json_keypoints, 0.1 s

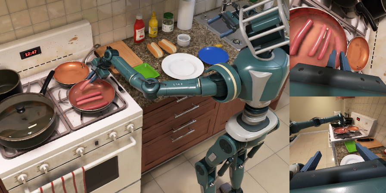R 395 -56 1264, 14 94 -31, 98 -9 16, 110. L 593 628 1063, 33 49 -81, 91 5 40, 14. Camera -716 1143 2272, 60 -40 -69, -54 -84 2
{"right": {"points": [378.6, -168.8, 1301.1, 331.4, -50.1, 1253.2, 459.2, -62.1, 1273.9]}, "left": {"points": [553.8, 569.4, 1160.0, 609.0, 628.7, 1069.8, 577.8, 627.1, 1056.1]}}

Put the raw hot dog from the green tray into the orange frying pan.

{"left": {"points": [554.0, 573.7, 1150.9, 611.1, 632.9, 1061.9, 580.9, 631.3, 1047.8]}}
